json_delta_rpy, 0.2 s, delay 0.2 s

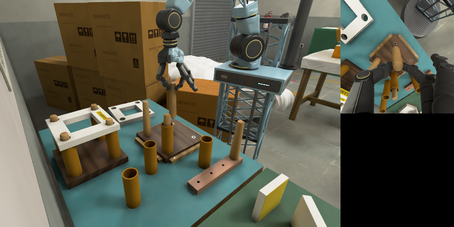R 483 -177 1131, -3 5 -100, -50 86 6, 17, tips 0 -21 175, 30 95 176, 0 19 177, -30 105 172. Base. Camera 1185 343 1453, -70 -53 -47, -60 80 0

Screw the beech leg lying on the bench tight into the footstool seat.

{"arm": {"position": {"x": -7.6, "y": -5.1, "z": -15.7}, "rotation": {"roll": -0.6, "pitch": 0.4, "yaw": 0.0}, "grip": 0.01}}
